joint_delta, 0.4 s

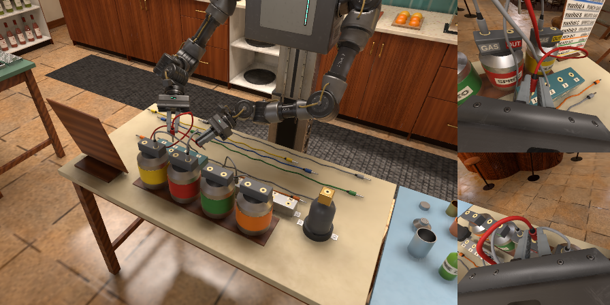R joints 26 24 -18 101 -47 -41 47, 648 -178 278, 73 43 -53, 54 -84 7, 14. L joints 39 1 -97 79 32 -43 43, 529 -152 157, 76 -50 -42, -57 -82 -6, 14. Torso joints 926. Base. Camera 1361 451 935, -67 -38 -63, -50 87 0

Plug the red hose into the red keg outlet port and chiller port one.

R499468489423555543449486 L483471497385496612564486 B500500500
